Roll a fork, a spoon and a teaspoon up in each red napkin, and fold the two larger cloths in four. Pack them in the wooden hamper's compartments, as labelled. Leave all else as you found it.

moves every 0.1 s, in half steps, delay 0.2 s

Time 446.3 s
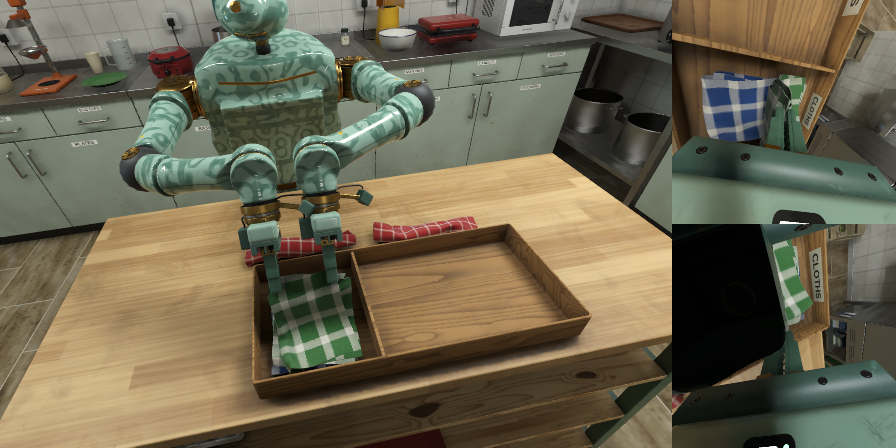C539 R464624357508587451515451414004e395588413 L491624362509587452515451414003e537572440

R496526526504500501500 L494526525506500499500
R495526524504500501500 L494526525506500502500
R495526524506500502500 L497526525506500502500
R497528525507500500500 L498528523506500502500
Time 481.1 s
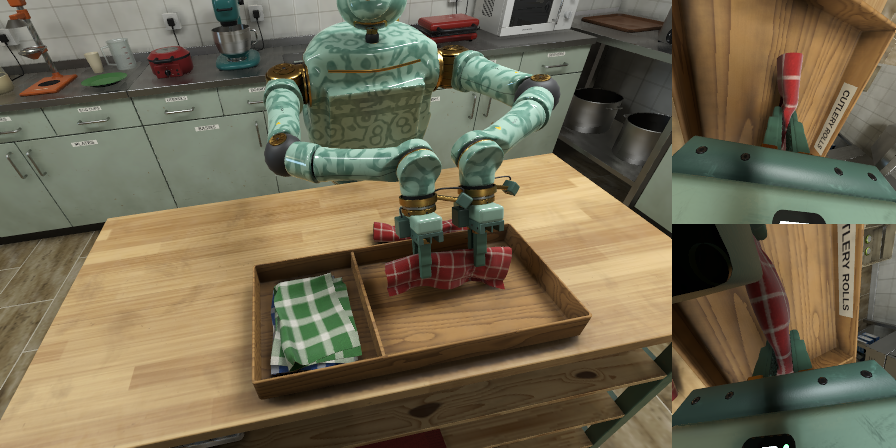C539 R535634371507592460515460410018e467591425 L565634376508591460515459410008e609578452

R509524460479500495500 L506524460480498498500
R508520459479500495500 L506520457478500496500
R509518457479502495500 L507516456480500498500
R509514460482502497500 L508514459482498497500
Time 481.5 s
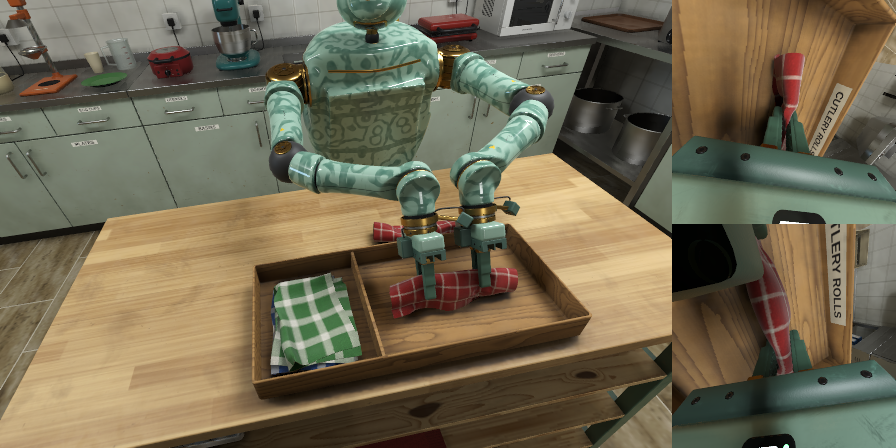C539 R537641363509586449514448416018e468596426 L567641368510585448514447416007e607584452

R509508464485500497500 L507510463485498497500
R507502470488500496497 L503506472488500499500
R505500479492500497500 L501504481493500500497
R504498491 L501500491
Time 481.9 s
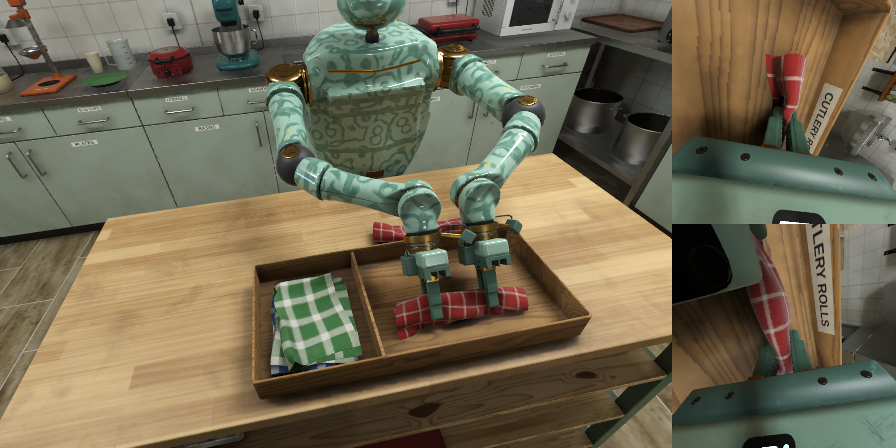C539 R538644353511578439512438423018e472599427 L568644359512577438512437424007e604588451

hold
R500498503498500499500 L500498500
R500498503
hold
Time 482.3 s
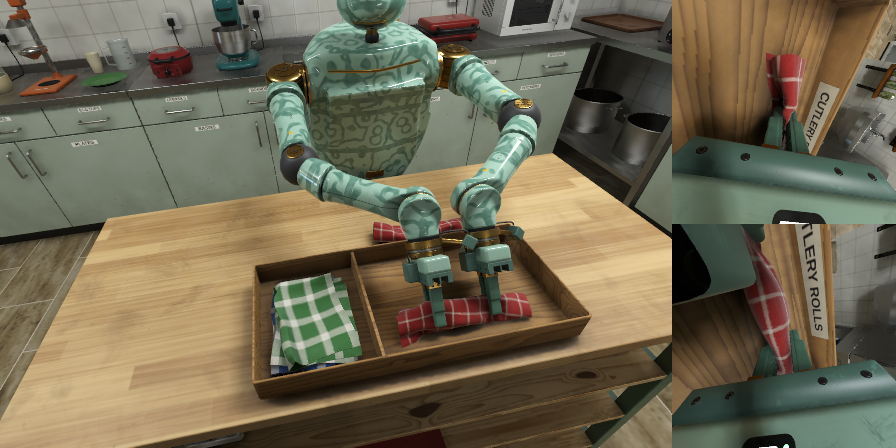C539 R539645350512576436512435425018e474599428 L569645356512575435511434426006e602590450

hold
hold
hold
hold
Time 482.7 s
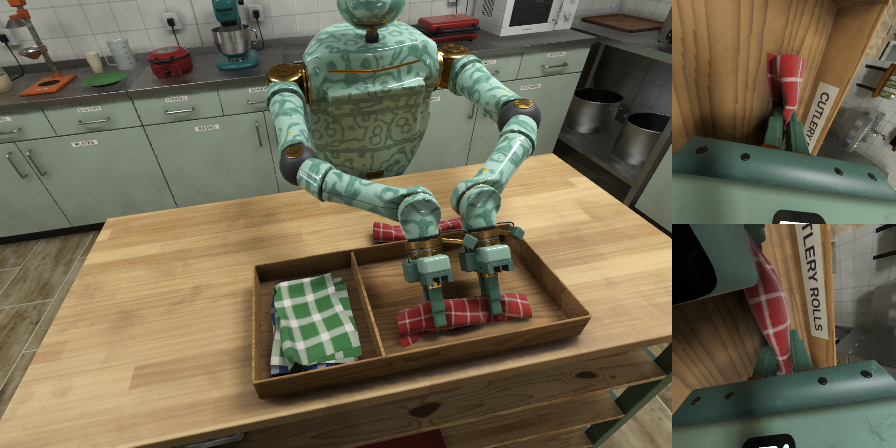C539 R539645350512576436512435425018e473599428 L569645356512575435510434426006e602590450

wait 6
R499496502 L500496503502498501504
R499496502498502499510 L499492502503498502515e498488499
R499494502498502499503 L499492502
R499494502501500498503 L499492502502498501510
R499492502 L499492504
R499492502500500500516 L499492502502500501511
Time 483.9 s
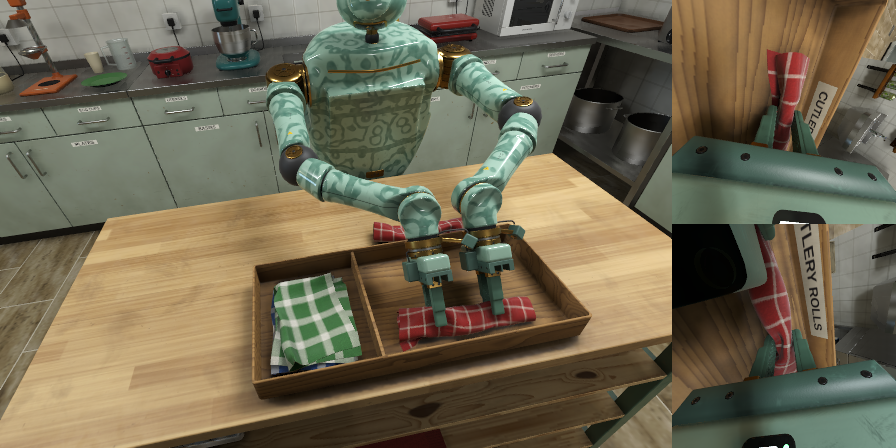C539 R539644351512576436511434425021e473599428 L568644356512576436511435425021e602588450

L499492502
R499496502 L499492502
R499496502
R499496502503502500500
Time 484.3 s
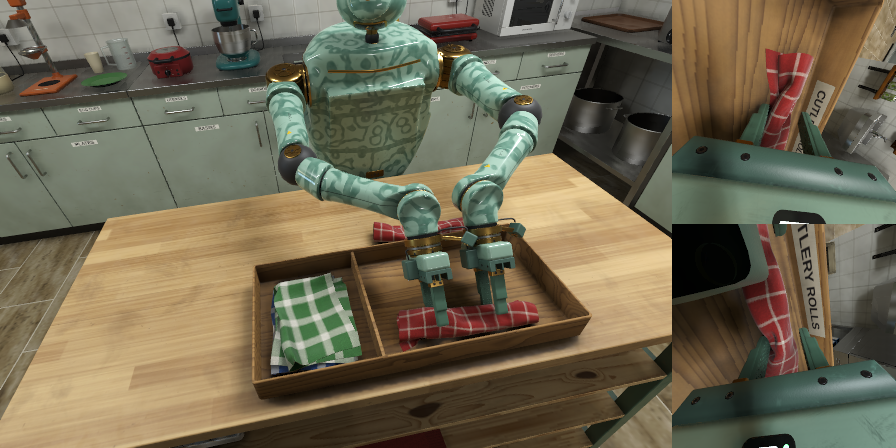C539 R539643351512576436511435425042e473598427 L568643356512577437512436424042e602587450

hold
R500498503500500500500
hold
hold
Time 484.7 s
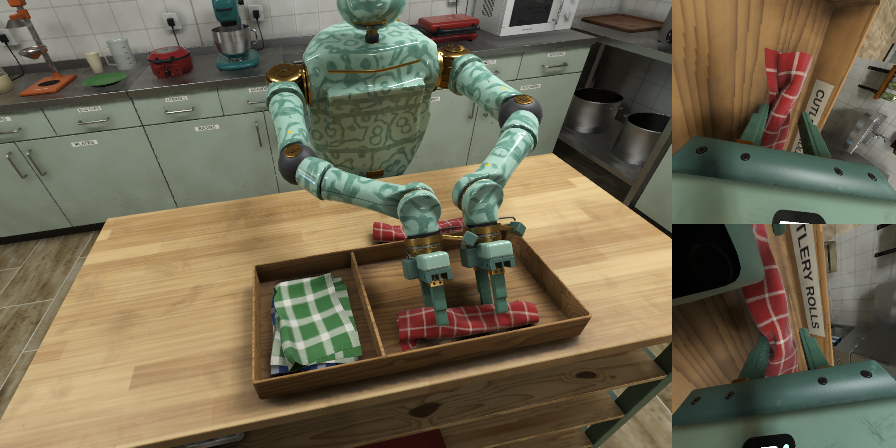C539 R539643351512577437510436424042e473598427 L568642356512577437512436424042e602587450

hold
hold
hold
R498498499
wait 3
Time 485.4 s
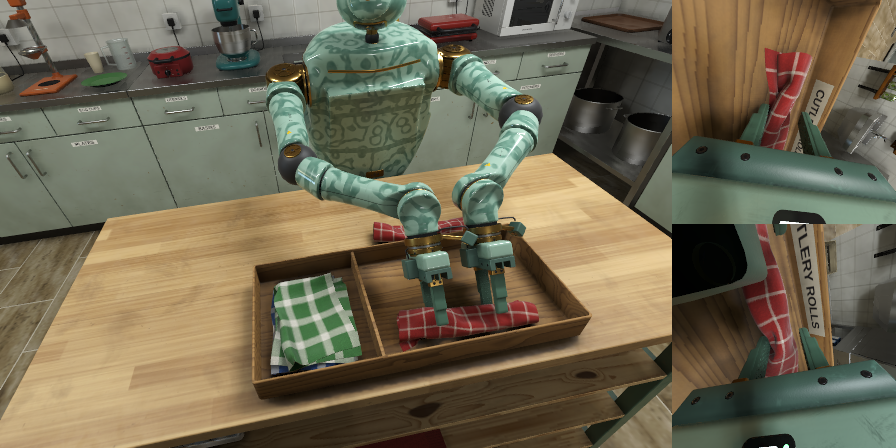C539 R538643351512576437511436424042e473598427 L568642356512577437512436424042e602587450

R500494507502500501503 L499494509503498502503
R499488514506498502508 L497488515506500502508
R498480520509498501500 L498480520509500501500
R497476525512500504500 L497474525512500501500
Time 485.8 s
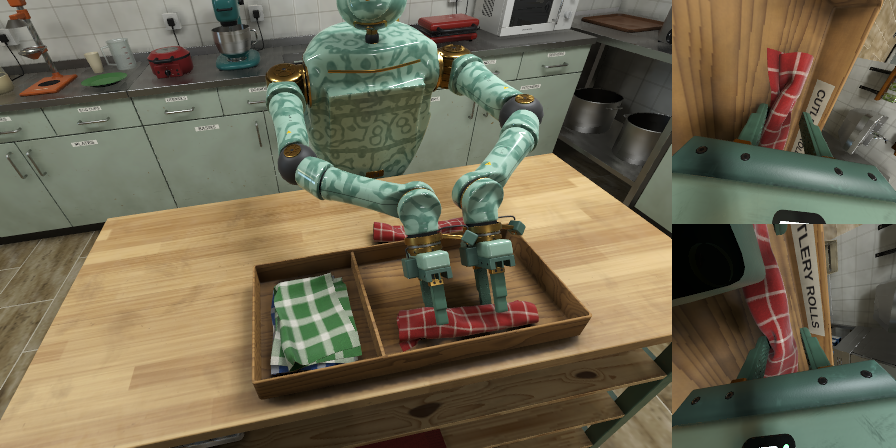C539 R538642352512577438511437424050e473598427 L568642357511578438513437423050e602587450

R495470528515500503500 L495470528516500502500
R495466531518500503505 L493468530518500503505
R492466531518500503500 L493466530518500503500
R494468533516500504503 L494468533518500503503
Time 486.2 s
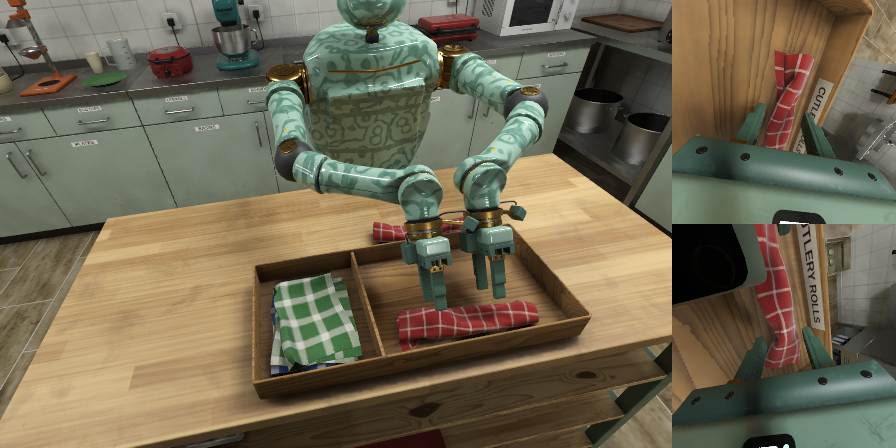C539 R538636357510583445513444418055e471595426 L567636362510584446514445417055e604583450

R493470534516500504500 L494470535516500502500
R493474537516500502504 L495474538516500502504
R493476537515500503500 L495476538515500503500
R494478540515500503503 L492478541515500503503
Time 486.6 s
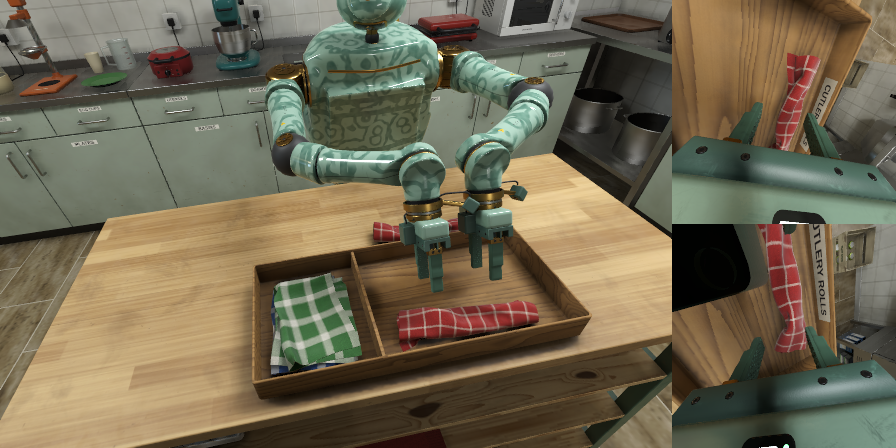C539 R536630364508590456514456411062e471591426 L566629370508590457515456411062e605578451

R493480544515500503500 L492480541516500502500
R490480545515500503503 L491482543516500502503
R491484540515500503500 L492484541513500502500
R495488538513500502500 L495486538513500502500
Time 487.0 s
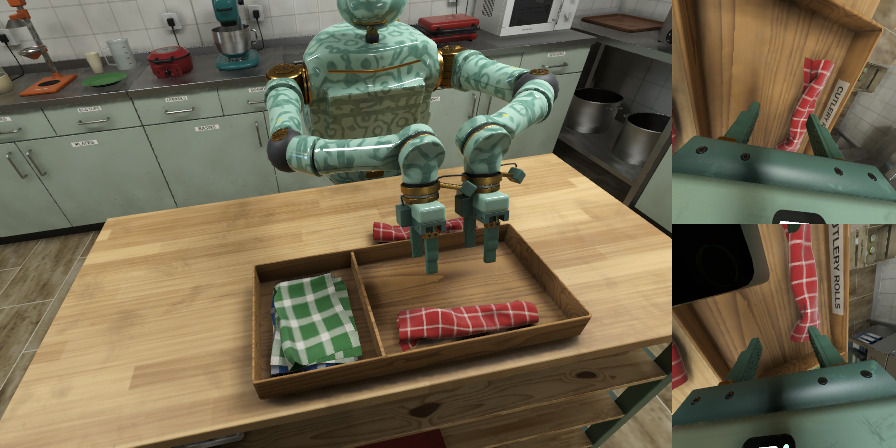C539 R535625373506594466515466407068e469588425 L564625378506594468515467407068e607574452

R495492531510500503500 L495490531510500503500
R495494524509500501500 L495494524507500500500
R496496512504500501500 L498496513
hold
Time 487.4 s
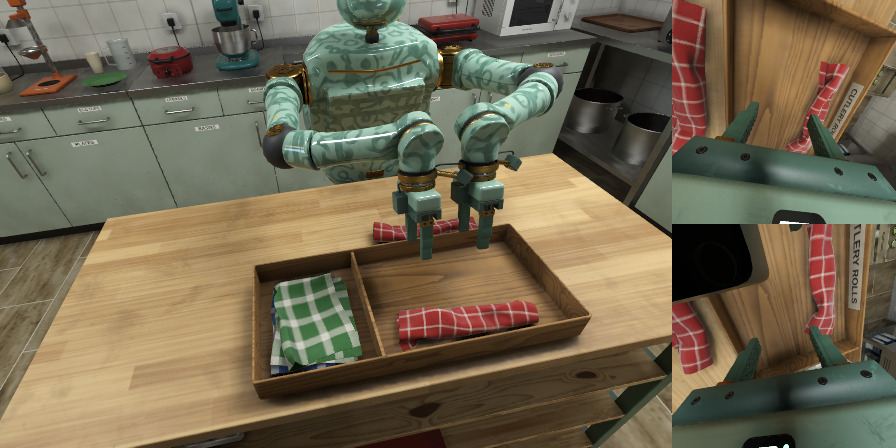C539 R533623380505597475516474405068e467585425 L563623386504597475516475404068e609571453

hold
hold
R500500517503500500503 L499500514502500501503
R501500533504500501500 L499500532504500501500
R500498544506500502500 L500500547507500500500
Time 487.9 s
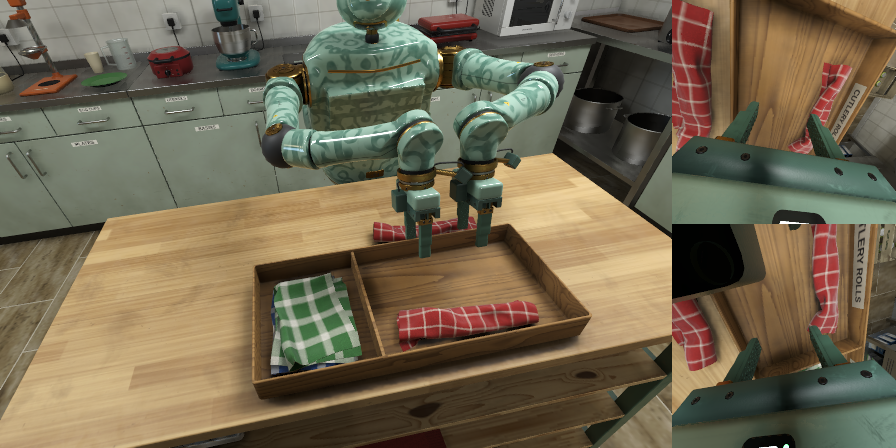C539 R533623381504597476515475404068e466585425 L563622387505597476516476404068e609570453

R501500557509500501505 L501500557510500503500e525486513
R500502564513500502500 L502502563512500504500e527482517
R499504566513500502500 L499502566512500504500e526488516
R500504564513500502500 L498504565513500502503
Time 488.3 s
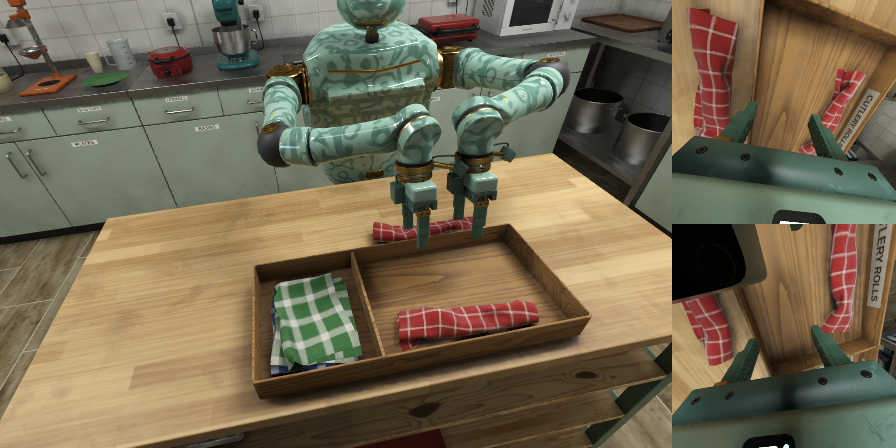C539 R533623390504598480516480403073e464584424 L563623396504598481516481403071e614569455

R498506560515500503500 L498508560513500502500
R499508553512500504500 L501508553513500502500
R499510549510500503500 L499510549512500501500
R500522544510500503500 L498522543509500501500
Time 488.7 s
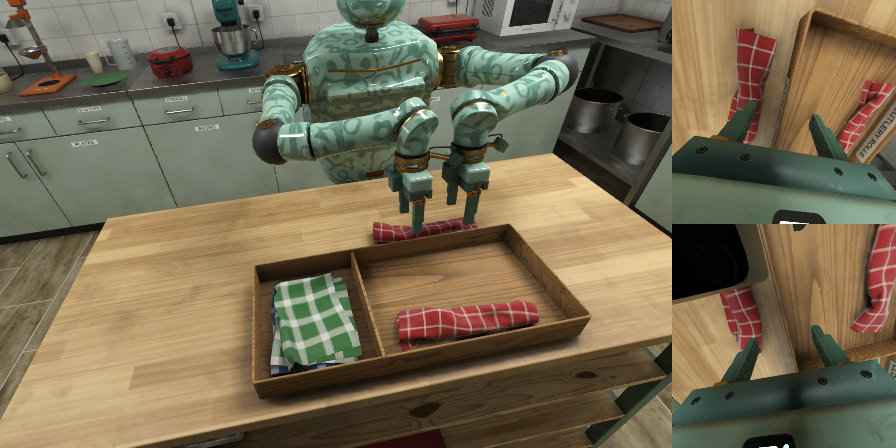C539 R533625404502599490516490402073e462582424 L562624409501599490516490402074e619567459

R499536539509500501500 L499536539509500501500
R501544533507500500500 L499544532
R498546526504500501500 L500546524504500501500
R499540519503500500500 L500540520504500501500
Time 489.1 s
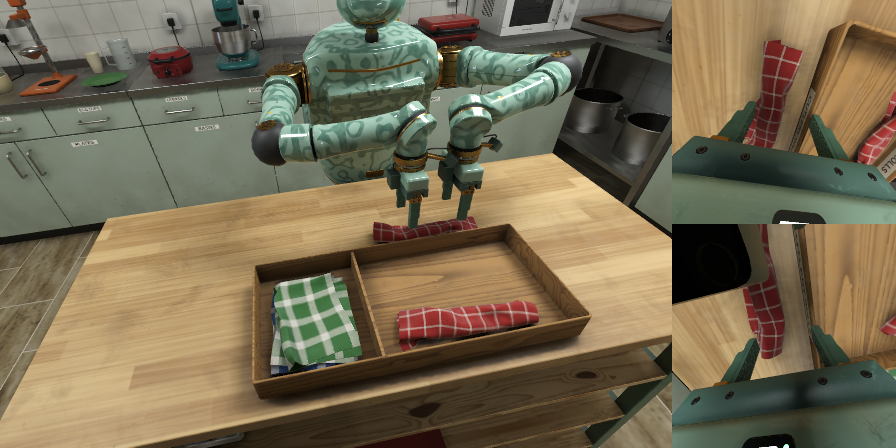C539 R533630414500600497516497401073e461584424 L562629419500600497516497401074e622569460

R501530513503500500500 L501530513
R500516507 L498514506
hold
hold
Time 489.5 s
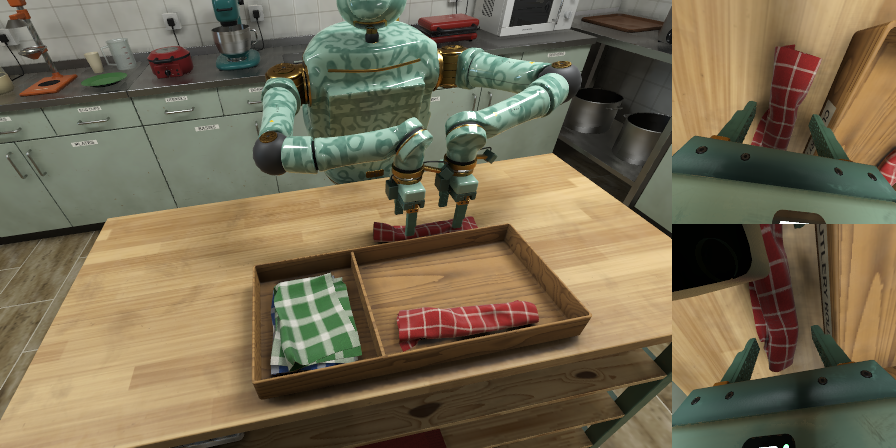C539 R533639418500600500516500401073e461590425 L562638423500600500516500401074e624574460

hold
R499502502500500500504 L502504501
R499508504500500500508 L502510501
R498516506 L500514500
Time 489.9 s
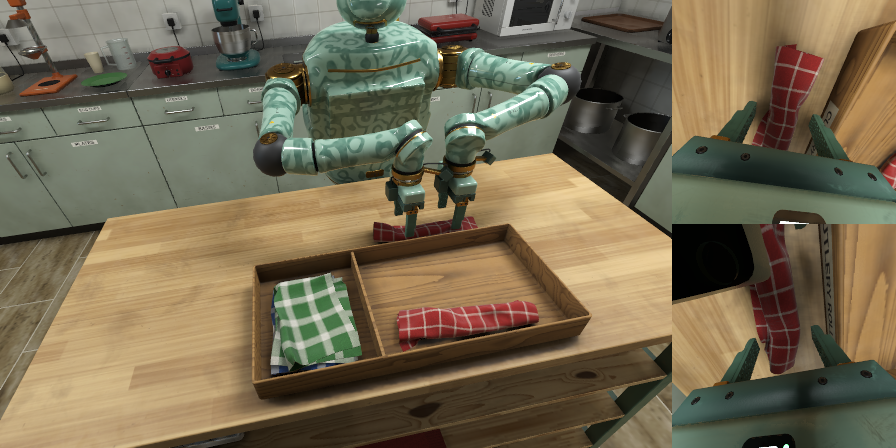C539 R533639418500600500516500401073e461590425 L562639423500600500516500401074e624574460

R498520506500500500506 L501518498
R498522506 L500524500502502501500
R498524506 L500526500
R499524504 L500524500
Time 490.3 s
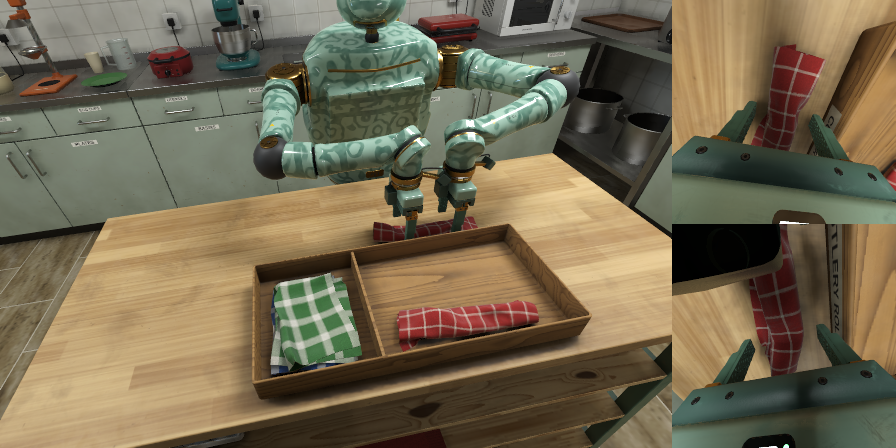C539 R532643419500600500516500401087e460592425 L562643423500600500516500401074e624576460

R499522502 L499520502
R500516500 L499514502
R500510500499500502500e503514502 L500510500
L500506500
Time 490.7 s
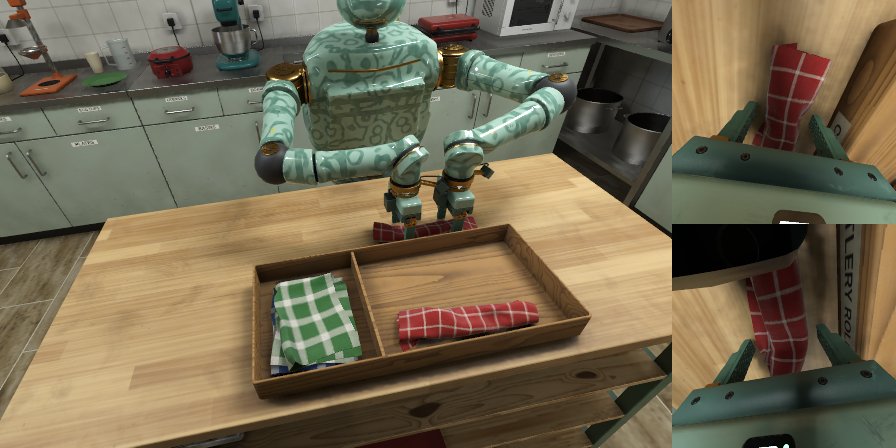C539 R532649420500600500516500401087e460596426 L562648423500600501515501401074e623580460

hold
hold
R499500502 L500498503
hold
hold
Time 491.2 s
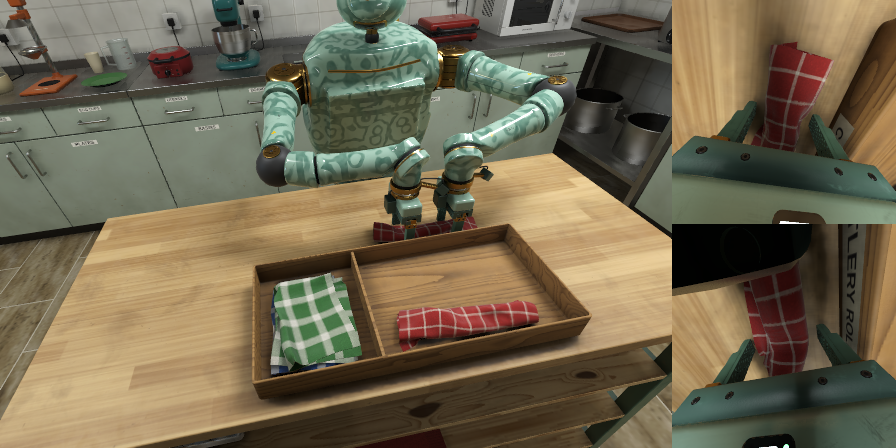C539 R532649420500600500516500401087e461598426 L562649423500600501515501401074e623581460

R501500498500500500497 L499498502498500499496
hold
R502500497501500498497
L500500500500498500497
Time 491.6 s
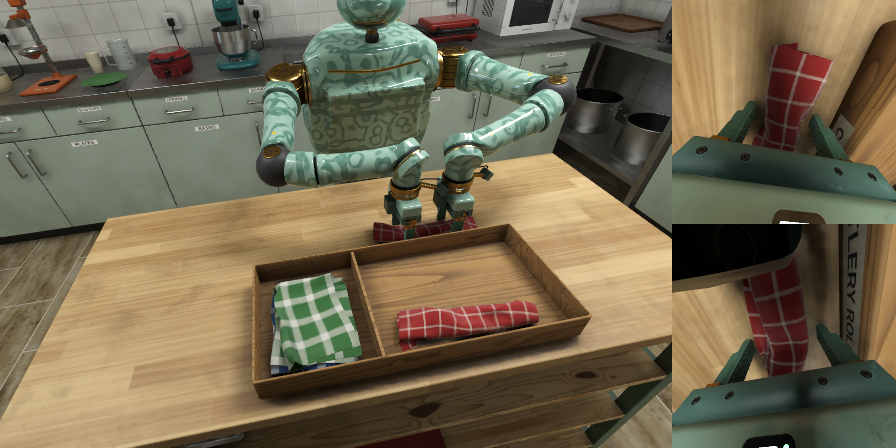C539 R532650419499600500516500401084e461598426 L562649423500600500515500401073e624581460

R501498496500500500497
R501498496
R501498498498500499497
hold
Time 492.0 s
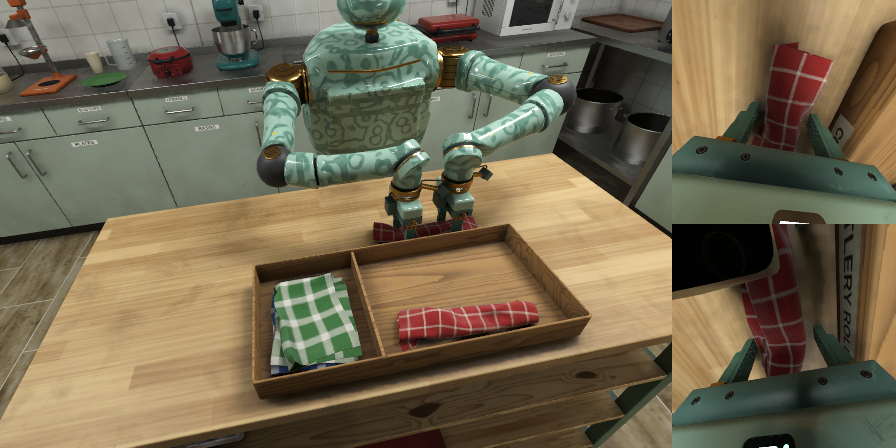C539 R533650418500600501516501401078e461598427 L562649423500600500516500401067e623581460

R499500502500500500497
hold
R500500500500500500497
R500498500 L499498502500500500497
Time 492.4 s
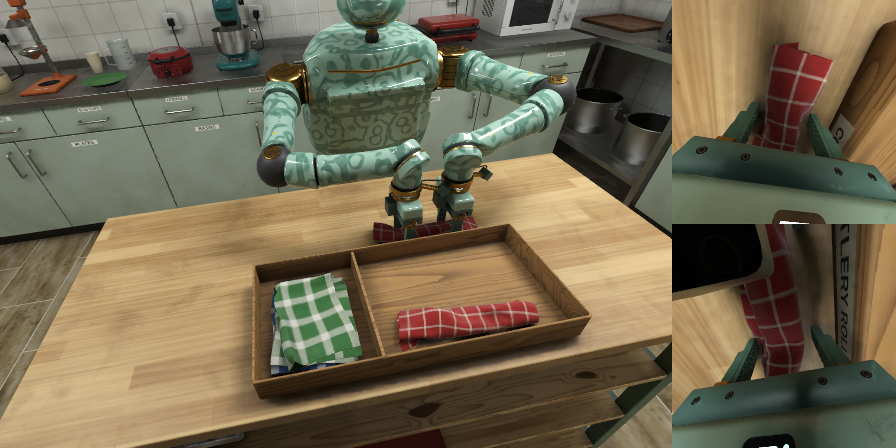C539 R533650418500600500516500401072e461598427 L562649423500600500516500401067e623581460

R499498502500500500497
L499500502500500500497
R500498500500500500497 L500500500500500500497
L500498500498500499497
